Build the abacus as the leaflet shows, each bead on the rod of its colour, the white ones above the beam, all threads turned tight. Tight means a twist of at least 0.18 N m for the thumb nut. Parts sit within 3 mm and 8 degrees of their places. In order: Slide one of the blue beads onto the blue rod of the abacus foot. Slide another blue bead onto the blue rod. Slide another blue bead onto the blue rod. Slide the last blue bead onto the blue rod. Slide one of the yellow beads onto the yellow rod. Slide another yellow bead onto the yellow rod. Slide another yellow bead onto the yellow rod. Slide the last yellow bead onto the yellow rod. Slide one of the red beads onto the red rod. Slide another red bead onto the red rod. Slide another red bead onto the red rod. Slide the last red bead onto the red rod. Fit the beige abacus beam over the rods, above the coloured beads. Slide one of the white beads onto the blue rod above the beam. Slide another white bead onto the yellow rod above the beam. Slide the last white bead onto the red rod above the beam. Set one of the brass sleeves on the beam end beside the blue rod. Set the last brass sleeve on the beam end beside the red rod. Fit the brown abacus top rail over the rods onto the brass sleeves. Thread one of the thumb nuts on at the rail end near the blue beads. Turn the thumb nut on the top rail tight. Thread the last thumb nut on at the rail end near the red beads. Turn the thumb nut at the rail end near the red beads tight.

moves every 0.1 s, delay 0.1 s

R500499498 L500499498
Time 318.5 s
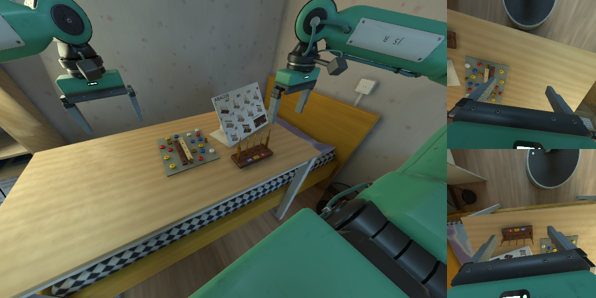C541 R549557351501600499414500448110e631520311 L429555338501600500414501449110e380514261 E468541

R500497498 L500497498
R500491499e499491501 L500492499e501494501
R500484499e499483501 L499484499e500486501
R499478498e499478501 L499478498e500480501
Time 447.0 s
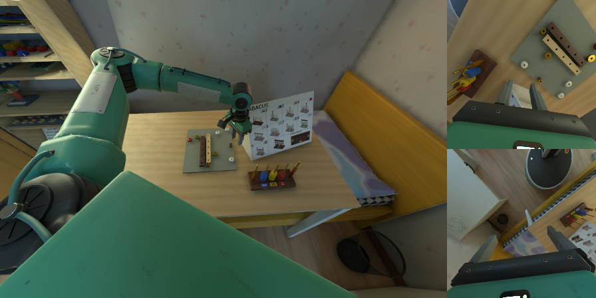C551 R630552254500600499411500546110e639515163 L514624364500600500441500581037e426547361 E527551

L454513524500483500500
L454515523500484501500e467507488
L454516523500484501500e469505487
L455517523500483500500e470506486
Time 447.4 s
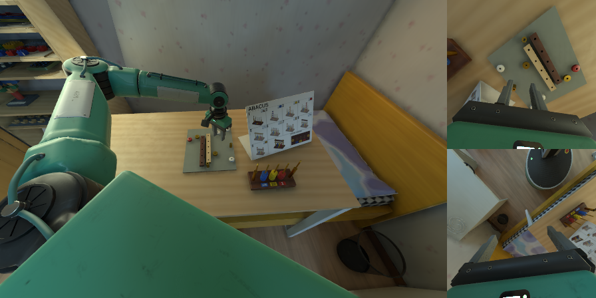C551 R630553254500600499411500546110e639516163 L494631374500600500423500564037e408552356 E527551

L456517523501483500500e473509486
L455516523501483500500e476508486
L455518523500484500500e477507486
L456517522500484500500e482506488
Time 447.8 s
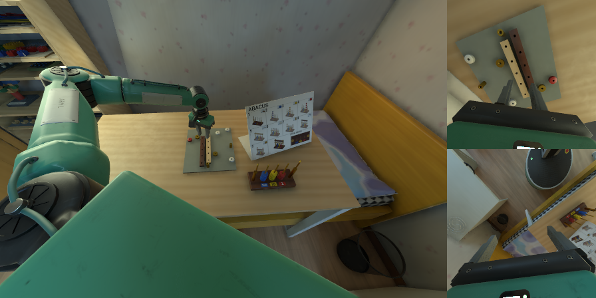C551 R630553254500600499411500546110e639516163 L474639385500600500409500542037e395555349 E527551

L460518521500487500500e486505490
L464520518501491501500
L471520514501495501500
L478517511500498500500
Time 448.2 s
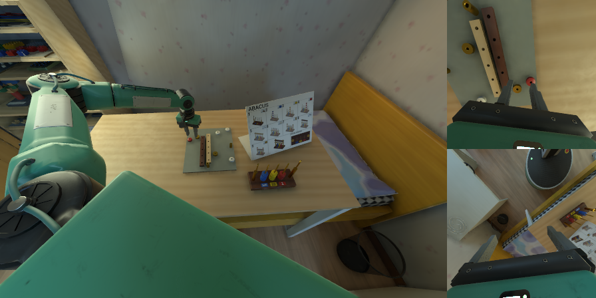C551 R630553254500600499411500546110e639516163 L458648394500600500403500525037e388558344 E527551

L487511507
L493506503
L497503500
hold
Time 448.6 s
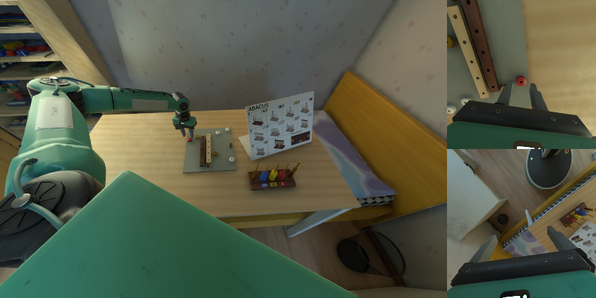C551 R630553254500600499411500546110e639516163 L453652397500600499403500524037e387560343 E527551

hold
hold
L500504499
L501510499
L501514499
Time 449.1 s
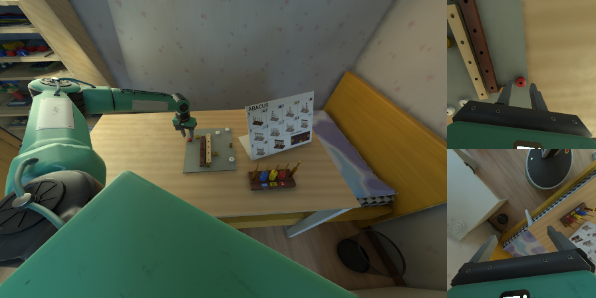C551 R630553254500600499411500546110e639516163 L453654397500600500403500524037e387560344 E527551

L500516499
L500513499
L500508499
L499504499
